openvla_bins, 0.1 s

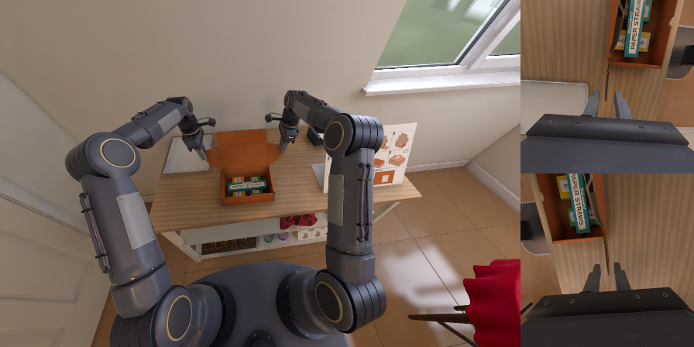R 98 -114 786, -13 65 75, -11 -76 64, 24. L -246 -83 761, 13 63 76, 10 76 -64, 26. Base. Head -6 51. Camera 729, 0 -63 -78

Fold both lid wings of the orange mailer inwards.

127 128 128 128 128 128 57 129 128 128 128 128 128 60 128 128 128 128 128
